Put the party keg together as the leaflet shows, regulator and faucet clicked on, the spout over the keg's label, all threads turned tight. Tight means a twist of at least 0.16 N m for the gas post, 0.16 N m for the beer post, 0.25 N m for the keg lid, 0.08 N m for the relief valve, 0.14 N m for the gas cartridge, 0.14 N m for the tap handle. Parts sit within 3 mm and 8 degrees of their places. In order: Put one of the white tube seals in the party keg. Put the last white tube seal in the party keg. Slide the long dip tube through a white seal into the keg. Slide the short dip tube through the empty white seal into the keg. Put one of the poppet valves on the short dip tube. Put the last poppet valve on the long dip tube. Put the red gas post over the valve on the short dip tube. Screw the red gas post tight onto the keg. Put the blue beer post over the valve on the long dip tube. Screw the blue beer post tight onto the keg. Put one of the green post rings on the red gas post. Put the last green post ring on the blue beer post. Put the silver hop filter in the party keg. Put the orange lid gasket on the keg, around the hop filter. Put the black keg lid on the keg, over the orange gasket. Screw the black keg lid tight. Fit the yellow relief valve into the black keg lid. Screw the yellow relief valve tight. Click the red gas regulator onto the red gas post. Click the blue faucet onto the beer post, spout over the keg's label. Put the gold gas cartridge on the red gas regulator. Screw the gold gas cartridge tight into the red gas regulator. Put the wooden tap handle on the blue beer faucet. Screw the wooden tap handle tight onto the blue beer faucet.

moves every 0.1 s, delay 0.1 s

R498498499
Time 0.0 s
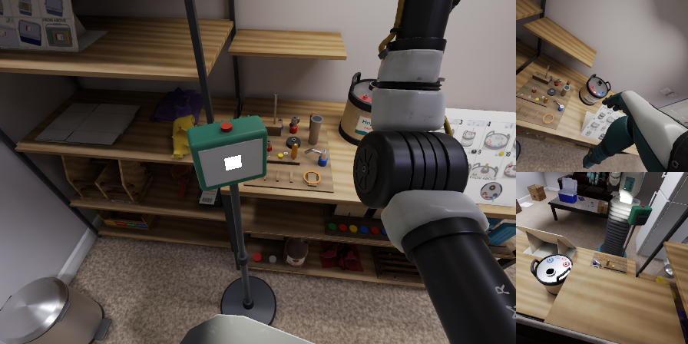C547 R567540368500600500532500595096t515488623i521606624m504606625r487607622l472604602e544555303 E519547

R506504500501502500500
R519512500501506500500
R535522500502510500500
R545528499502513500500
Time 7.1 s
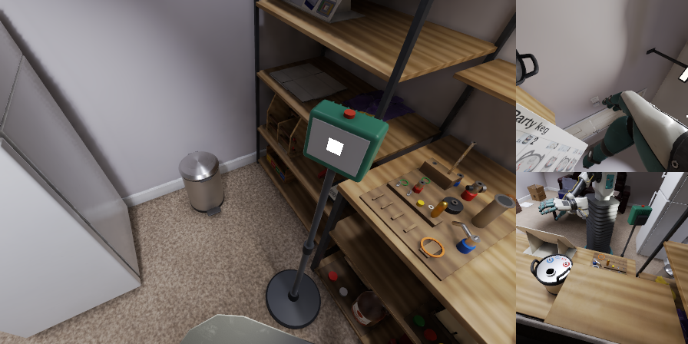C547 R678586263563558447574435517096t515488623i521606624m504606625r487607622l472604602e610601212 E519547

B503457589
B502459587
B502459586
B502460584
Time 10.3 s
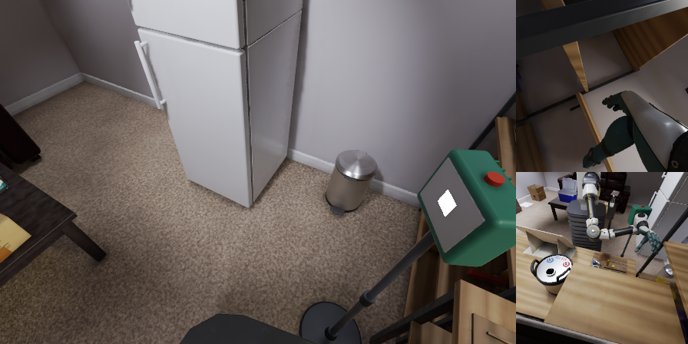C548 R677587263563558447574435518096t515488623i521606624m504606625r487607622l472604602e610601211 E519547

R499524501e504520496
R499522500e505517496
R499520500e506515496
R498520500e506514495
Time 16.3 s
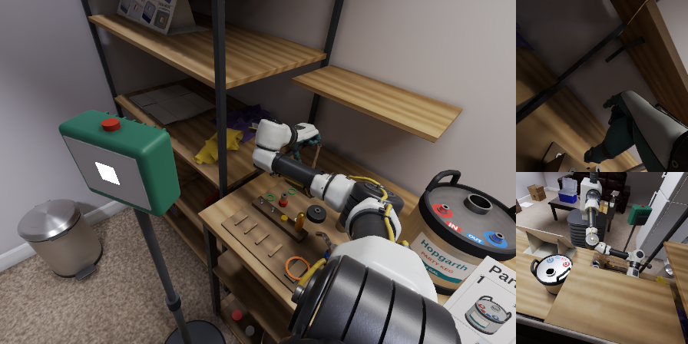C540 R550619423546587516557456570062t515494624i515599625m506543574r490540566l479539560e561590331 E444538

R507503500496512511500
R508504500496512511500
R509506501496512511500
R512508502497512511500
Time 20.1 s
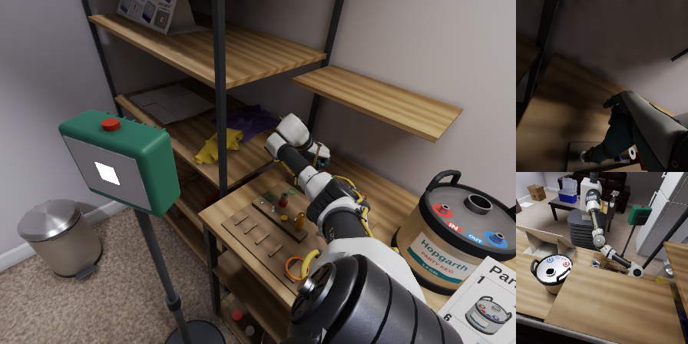C541 R559641425510599498592491537062t515494624i515599625m506543574r490540566l479539560e547593335 E444538

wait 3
R500499497
R500502497
R499504497
R500505497
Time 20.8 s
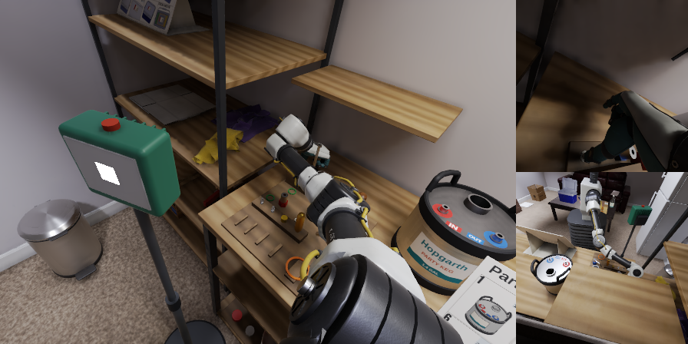C540 R559642424510599498592491537062t515494624i515599625m506543574r490540566l479539560e547593335 E444538

R500503498
hold
R500499498
hold
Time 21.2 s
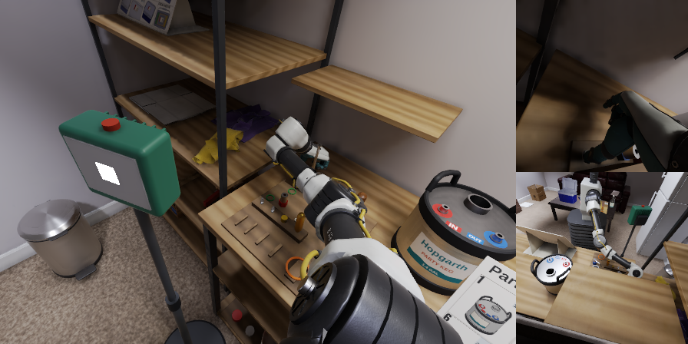C540 R559643425510599498592491537062t515494624i515599625m506543574r490540566l479539560e546594335 E444538

R500499498
R499499500501499499500t500501500
R499499502502499499500t500501501
R498498504503499499500
R498498505503499499500t501502501
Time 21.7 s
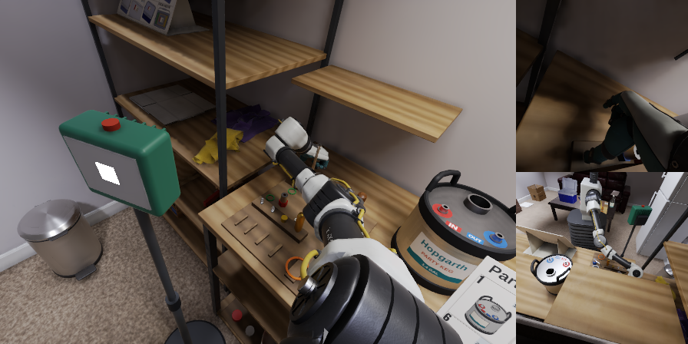C540 R559643426510599500592491538063t514493624i515599625m506543574r490540566l479539560e544595335 E444538

R497498505503498498500
R497499505503498498500
R497499505503498498500
R498499504
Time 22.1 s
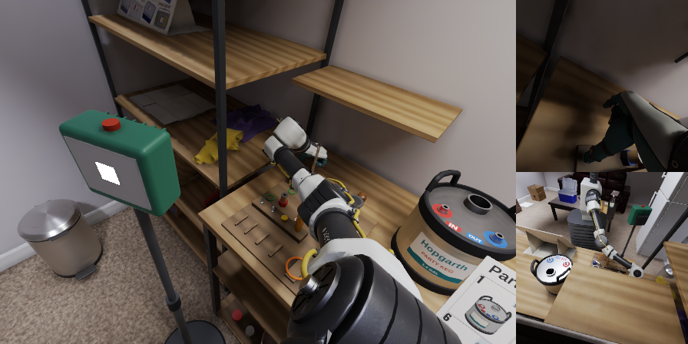C540 R558643428511599503591488540062t514494625i515599625m506543574r490540566l479539560e542595335 E444538

R499499502502500499500
Rt502502500
R500499498501500499500
Rt502503500
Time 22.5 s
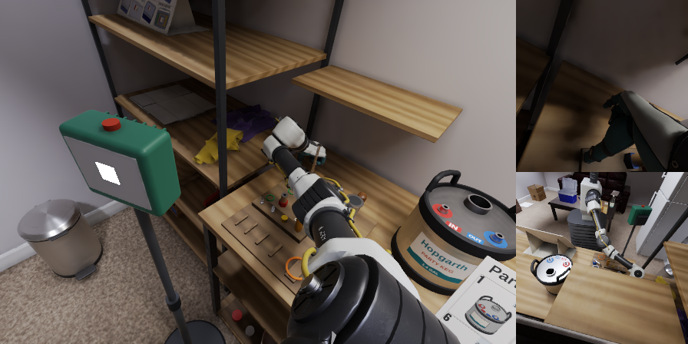C540 R558643430512599505591487540062t514494625i515599625m506543574r490540566l479539560e540595336 E444538

hold
hold
hold
R500496498
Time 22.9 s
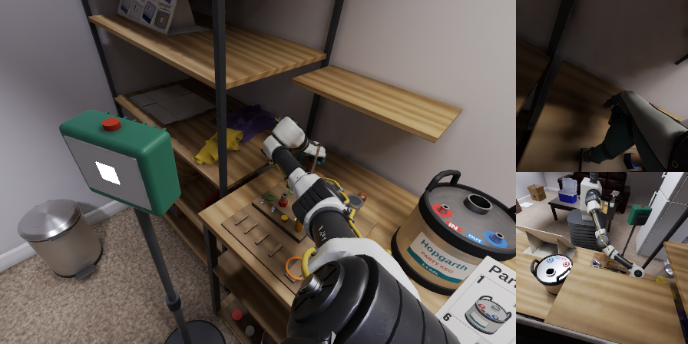C540 R557643430512599505591487540061t515495624i515599625m506543574r490540566l479539560e540595336 E444538

R500494497t500508500i500493500
R501491498t500511497i500487494
R501490497t499512491i500488493
R500491498t500513484i501487483
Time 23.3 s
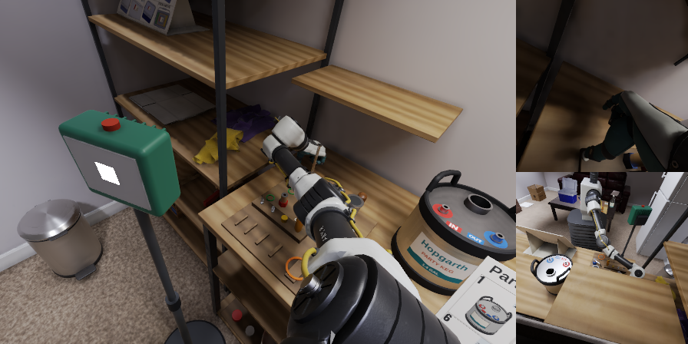C541 R557642430513599505591486540050t516502624i515591625m506543574r490540566l479539560e541595336 E444538

Rt500510486i501489487
R500496499499499500500t501511490i501490491
R499498498t501511496i501490498
R498497498499499501500t502514498i502487499
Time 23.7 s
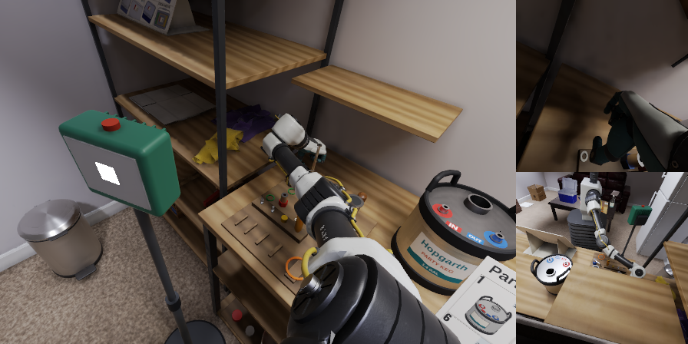C540 R557640430513599505591486540028t516516608i516576608m506543574r490540566l479539560e541594336 E444538

R497498497498499501500t500508497i501493497m500500499r500500499l500500499
R496497497498499501500t500499500i501496500m500500501l501500500
R494498497497499501500t500503500i500498500m500500501
R493498496497499501500t500503500i500496499m500501500
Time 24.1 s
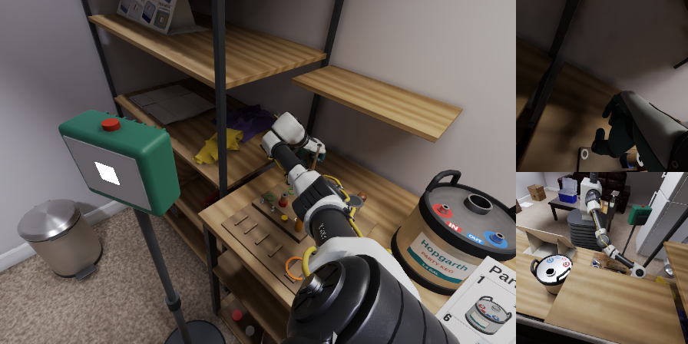C541 R556640430512599503590488542012t517528605i518565606m506543574r490540566l479539559e539594337 E444538

R492498495497498501500t501515494i503483491m500500498r500501498l500500498
R492498494497498501500t500502499i500498499m500501500r500500501l499500500
R493497494497498501500t502511496i502490497m500500499r500500499l500500499
R493498494497499501500t500495503i498509505m500500501r500500501l500500501
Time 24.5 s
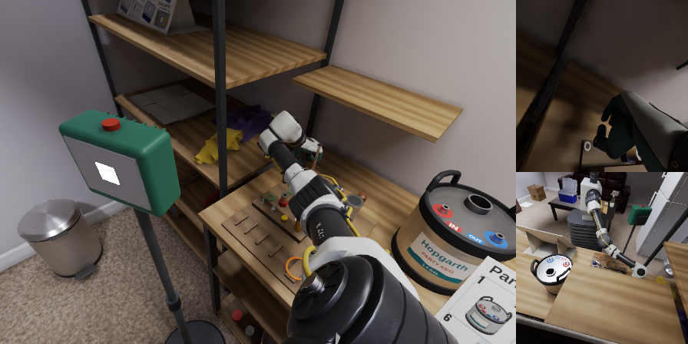C541 R553640429510599499589491544000t517536603i520554602m506543573r490540565l479539558e538593337 E444538

R493499494498499501500m500500501
R492501493498499501500
R493503493498499501500
R493506493498499501500
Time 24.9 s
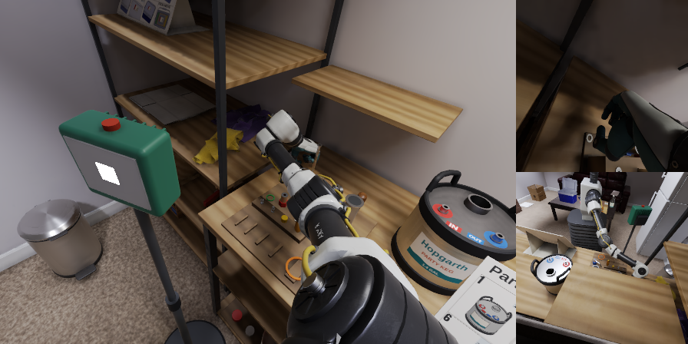C541 R550641428509599496589494546006t518532606i518563607m506544574r490540566l478539559e537594337 E444538

R494508493498499501500
R495508493
R496508493
R497508494
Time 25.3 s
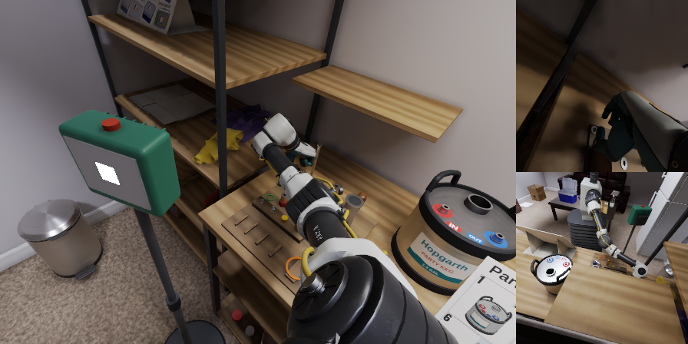C541 R548644426508599493588496547007t517531606i518563607m506544574r490540566l478539559e536596336 E444538

R497507495
R498504496
R499502497
hold
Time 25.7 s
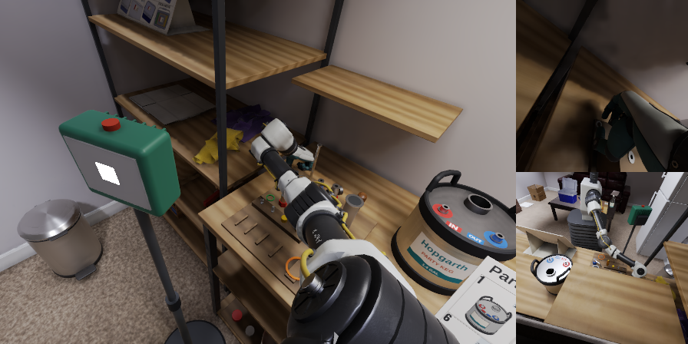C541 R546648425508599493588496547007t517531606i518563607m506544574r490540566l478539559e536597335 E444538

hold
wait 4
R500498497500499500500
R499499497500497499500
R499500497500496499500
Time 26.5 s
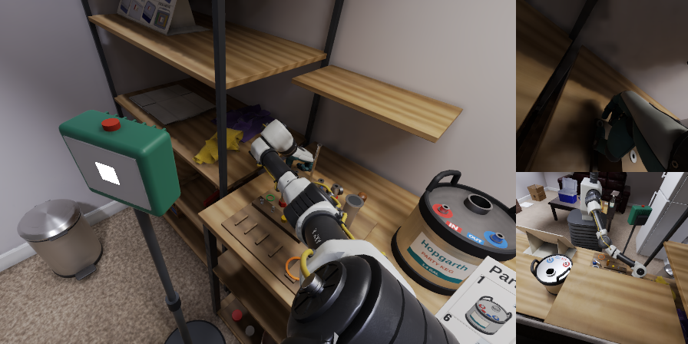C541 R546648424508599493588496547007t517531606i518563607m506544574r490540566l478539559e536597335 E444538

R499500497
hold
R500499498
R501499498
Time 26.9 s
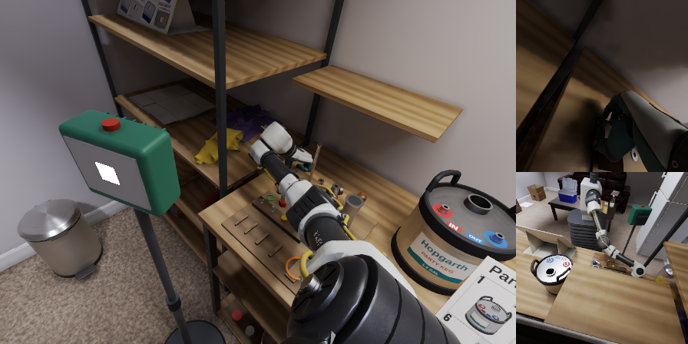C541 R546649424509599493586495551007t517531606i518563607m506544574r490540566l478539559e537598334 E444538

R501500498
Rt500504500i500495500
hold
hold
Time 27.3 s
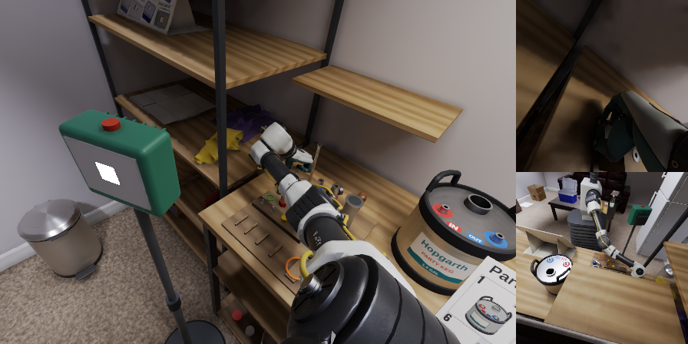C541 R546649424509599493586495550006t517532606i518563608m506544574r490540566l478539559e537598334 E444538

Rt500502500i500497500
R500499498t500499499i500498499
Rm500500497r500500498l500500498
Rt501501499i501497499r500500497
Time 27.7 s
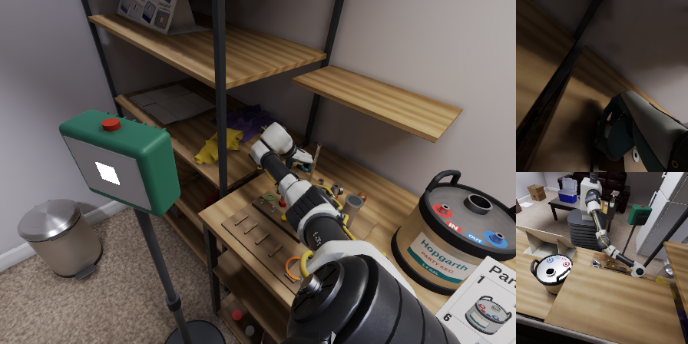C540 R546649424509599493586495550002t517534606i518559608m506544574r490540566l478539559e537598334 E444538

Ri500498500m500500497l501500497
Rm500500497r500500497l501501498
R500499497r500501498
Rm500500498r500501498l500501499
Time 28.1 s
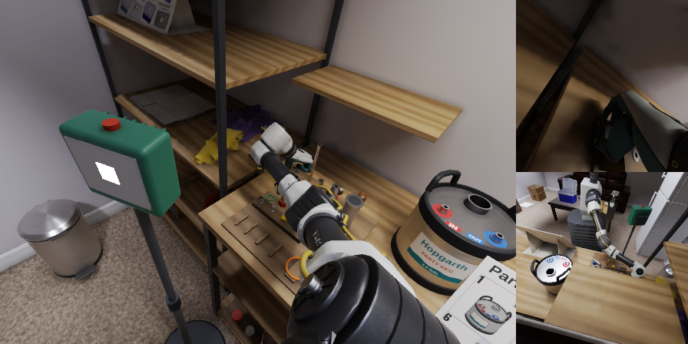C540 R546649424509599493586495550003t518534606i518559608m506544571r490540563l479539556e536598334 E444538

hold
hold
R500493498
R500487498
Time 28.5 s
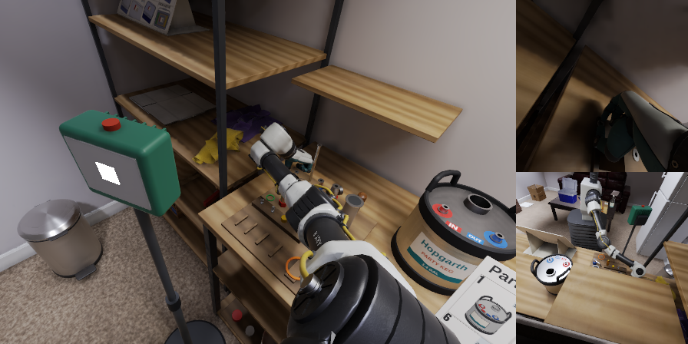C540 R546649424509599493586495550003t518534606i518559608m506544569r490541561l479540555e537599334 E444538

R501480498t500502499i501498499
R501476498
R501473498
R502472498500499499500
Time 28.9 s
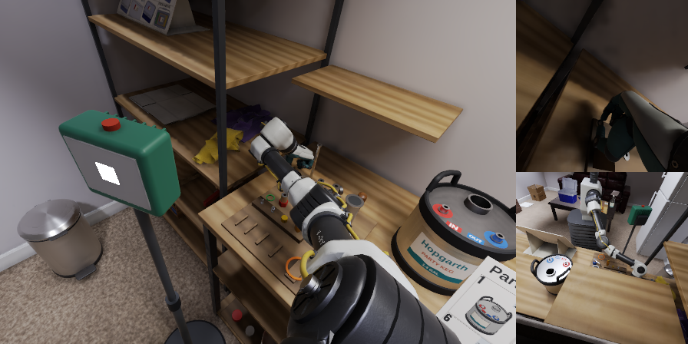C541 R546644424509599493586495550002t518534606i519559608m506544569r490541561l479540555e539597334 E444538

R508473498498495496500
R514474498496489492500
R518474498494486490500
R517474497493484488500
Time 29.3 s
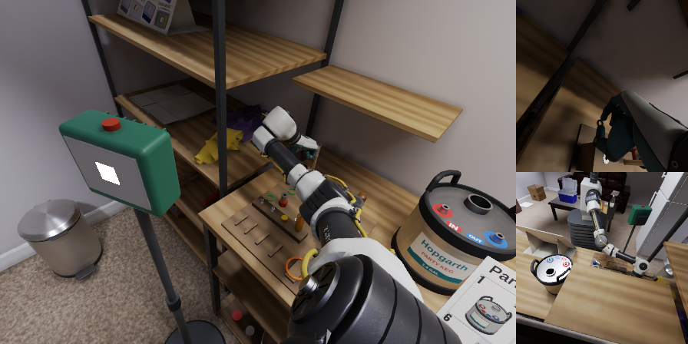C541 R548634424515599492582492556002t518534606i519559608m506544569r490541561l479540555e545594335 E444538

R514474497493484488500
R511476496493484487500
R508477494492485487500
R506478493492485487500
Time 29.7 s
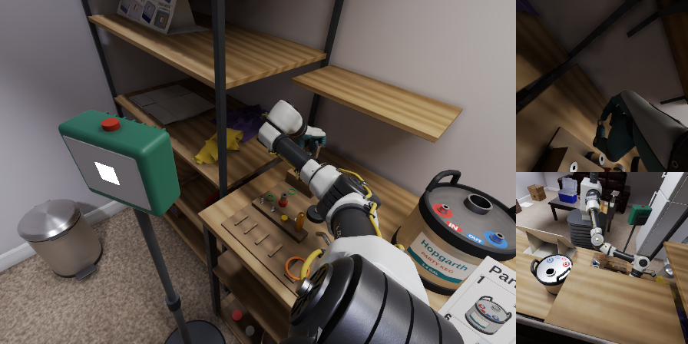C541 R555625424533594488567486573002t518534606i519559608m506544569r490541561l479540555e552589335 E444538

R503479493492486487500
R501479492492486486500
R497480491491486486500
R495480490491486486500
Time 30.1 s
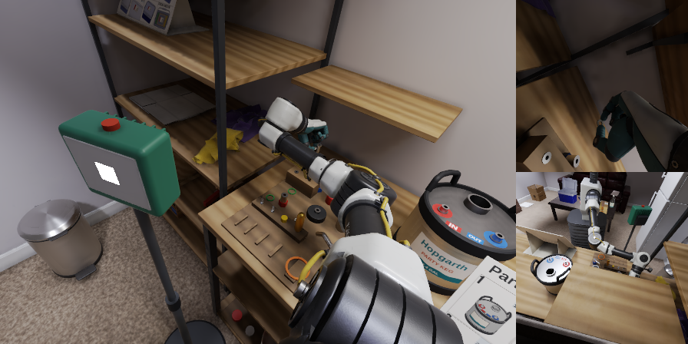C540 R557617422551585486549484586002t518534606i519559608m506544569r490541561l479540555e558586335 E444538

R491481489491486486500
R489480488492486486500
R484479487492486487500
R480475486493485487500
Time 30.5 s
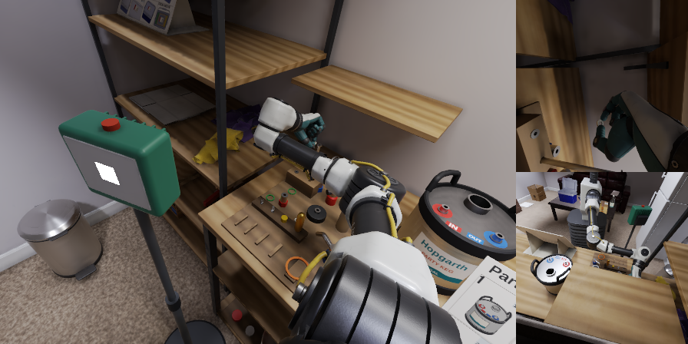C540 R554610418569572489529487595002t518534606i519559608m506544569r490541561l479540555e561583334 E444538

R472467486494484489500
R466459487495484493500
R464451490497485498500
R466446494500487504500
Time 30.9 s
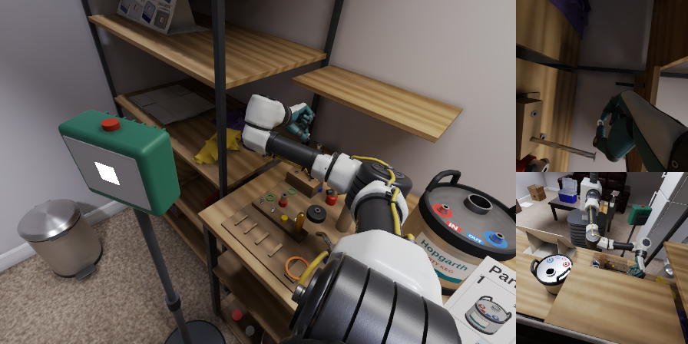C540 R545598414580560499507493600002t518534606i519559608m506544569r490541561l479540555e562580335 E444538

R472441499501490509500e492482509
R479439503501491513500e485490510
R486443506500493515500e485490511
R492447507500494516500e483491510
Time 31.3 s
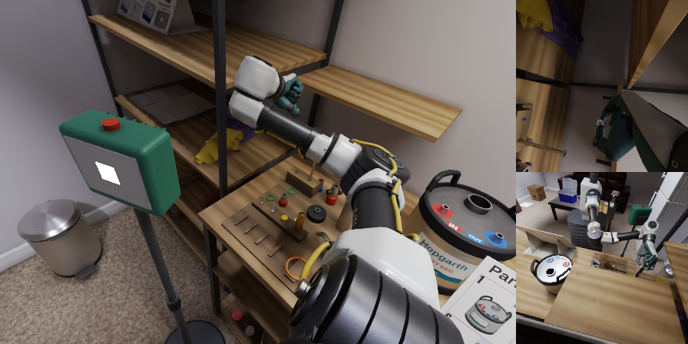C540 R533577414573567511492492599002t518534606i519559608m506544569r490541561l479540555e559574338 E444538

R497452507499495517500e482493510
R499454508499494519500
R501458508498494520500
R503462508497494520500
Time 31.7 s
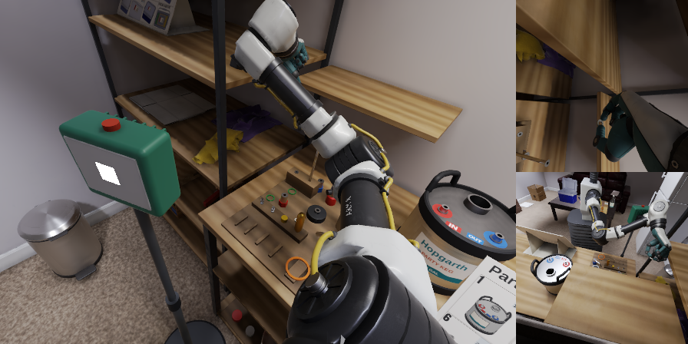C540 R531558418552584515485491599002t518534606i519559608m506544569r490541561l479540555e550570343 E444538

R503469507496494520500
R502475507496495519500
R501480506497495517500
R499485504497496513500
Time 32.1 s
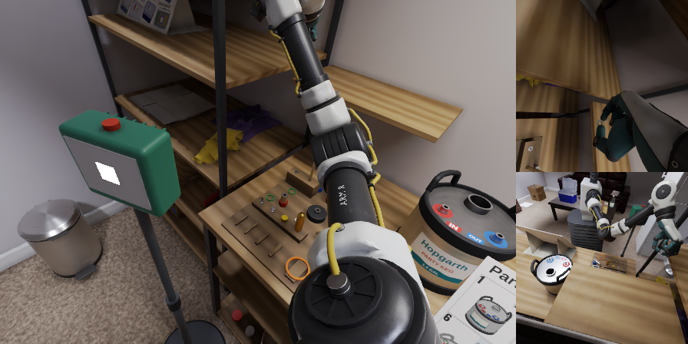C540 R531548421530594513481492598002t518534606i519559608m506544569r490541561l479540555e543566346 E444538

R499490501498497509500
hold
hold
hold
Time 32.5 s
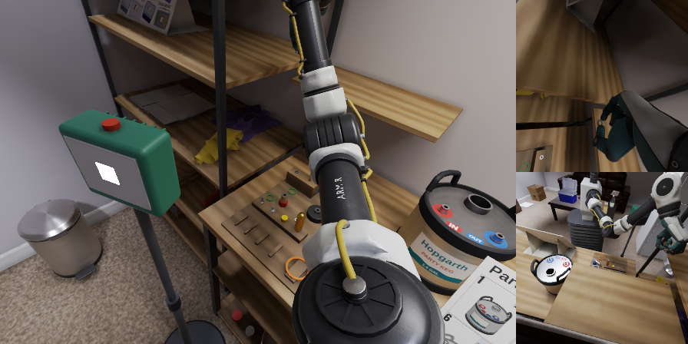C541 R530545422516598511478493597002t518534606i519559608m506544569r490541561l479540555e539562347 E444538

hold
B500501495
B500502486
B501503476
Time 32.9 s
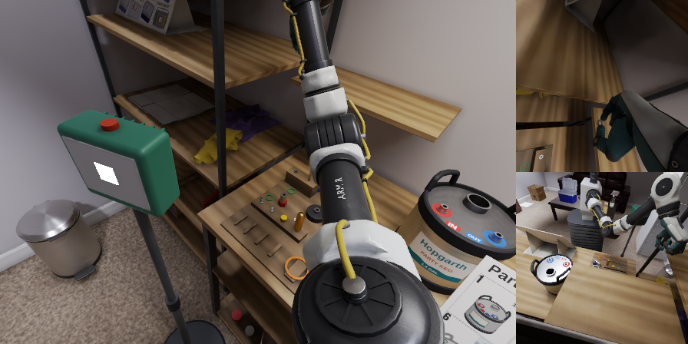C541 R530545422516598511478493597002t518534606i519559608m506544569r490541561l479540555e539562347 E444538

B501503466
B501505457
B501506448
B501507440
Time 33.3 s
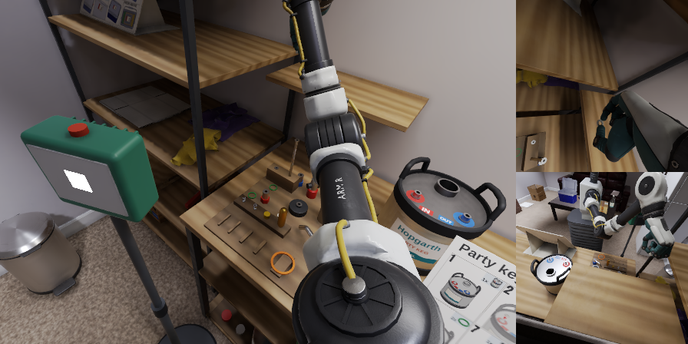C541 R530545422516598511478493597002t518534606i519559608m506544569r490541561l479540555e537562347 E444538

B502507432
B502508427
B502509423
B502509419
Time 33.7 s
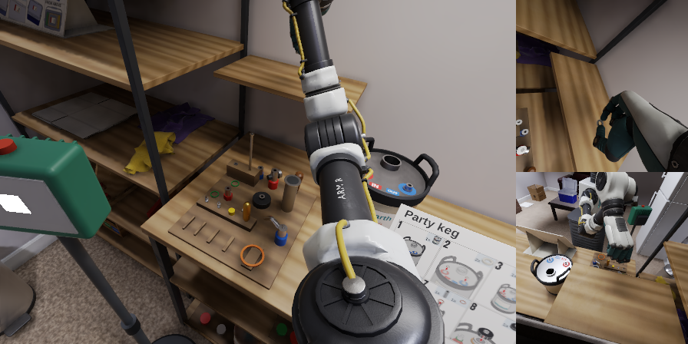C541 R530545422516598511478493597002t518534606i519559608m506544569r490541561l479540555e539562346 E444538

B502509416
B502509416
R500498499 B502510416
B502509418
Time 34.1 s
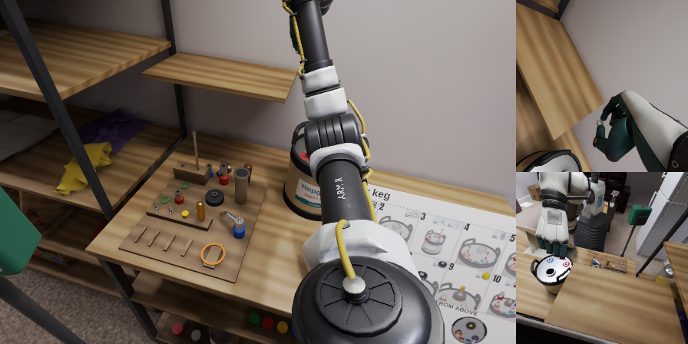C541 R530545422516598511478493597002t518534606i519559608m506544569r490541561l479540555e536562348 E444538

B502509419
B502508425
B502508428
B502507436
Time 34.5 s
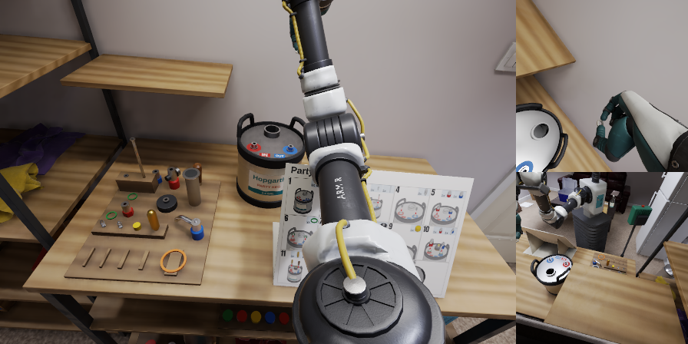C540 R530545422516598511478493597002t518534606i519559608m506544569r490541561l479540555e536562348 E444538

B502507442
B501506452
B501505460
B500503470
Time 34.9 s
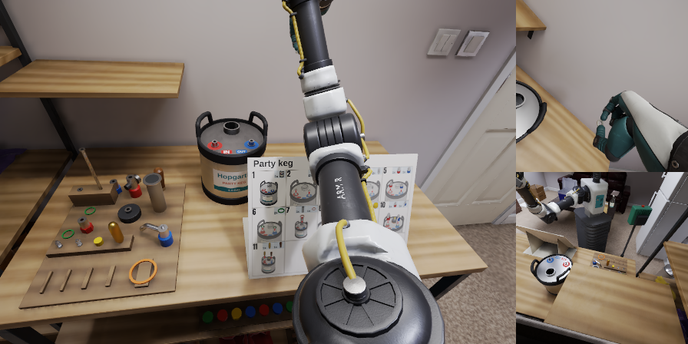C540 R530545422516598511478493597002t518534606i519559608m506544569r490541561l479540555e537562348 E444538

B500502480
B500501490
hold
hold
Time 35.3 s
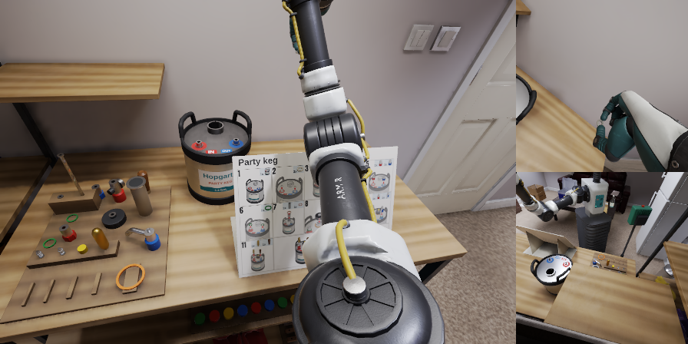C540 R530545422516598511478493597002t518534606i519559608m506544569r490541561l479540555e539562347 E444538

R488503499500496500500
R476509499500491501500
R461518497499486502500
R454524495498482503500
